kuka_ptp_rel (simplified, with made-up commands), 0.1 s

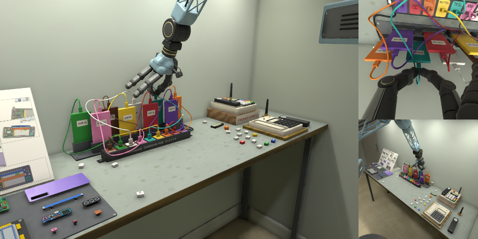R joints -41 62 0 80 5 12 -90, 737 589 1018, 32 30 -90, -60 80 5, 0, tips 0 -11 175, 30 124 157, 0 12 178, -30 127 154. Torso joints 769. Base. Camera -398 589 1231, 95 -9 -29, -9 -100 0

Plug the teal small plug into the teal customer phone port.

PTP_REL {A1 0.26, A2 0.01, A3 0.32, A4 0.39, A5 -0.14, A6 -0.91, A7 -0.30}
